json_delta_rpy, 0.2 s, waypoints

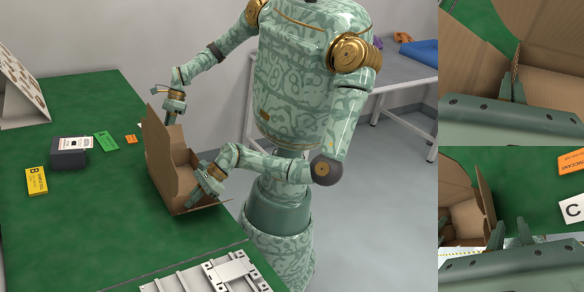R 412 -226 100, 37 29 -88, -1 -95 -32, 26. L 476 110 35, 71 -2 -71, -3 -100 -1, 2. Base. Camera 895 988 880, -43 -73 -54, -88 46 7

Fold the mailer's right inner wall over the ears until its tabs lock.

{"right": {"position": {"x": 14.9, "y": 30.5, "z": 9.6}, "rotation": {"roll": -0.2, "pitch": 1.4, "yaw": 0.5}, "grip": 0.27}, "left": {"position": {"x": -1.1, "y": -0.7, "z": -2.5}, "rotation": {"roll": 0.2, "pitch": -0.4, "yaw": -0.2}, "grip": 0.00}, "base": {"forward": -0.1, "left": 0.0, "turn_left": 0.0}}
